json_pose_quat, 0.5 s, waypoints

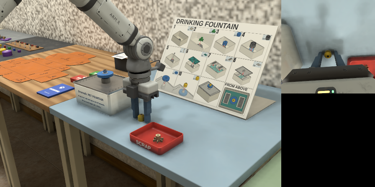R 645 53 15, -1 0 -100, 19 -98 -1, 40. Camera 150 -690 444, 52 77 -37, 82 -57 -6
{"arm": {"position": [0.645, 0.053, 0.015], "rotation": [0.003, -0.996, -0.094, 0.004], "gripper": 0.040}}

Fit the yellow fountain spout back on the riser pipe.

{"arm": {"position": [0.645, 0.053, 0.014], "gripper": 0.001}}
